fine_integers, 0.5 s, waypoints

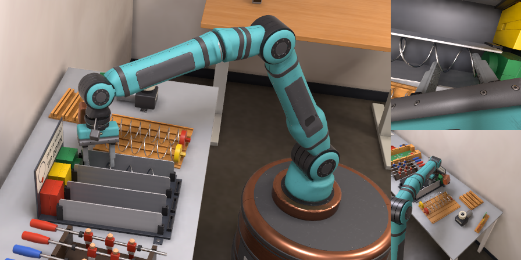R 641 607 864, -11 14 -98, 84 55 -1, 61. Base. Camera 49 1907 2013, 20 -79 -58, -95 -30 9
64117,60689,86415,-14139,-26194,-1145,6105,0,0,0

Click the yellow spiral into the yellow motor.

64047,60600,86371,-14152,-26243,-1317,7131,-9,-4,0
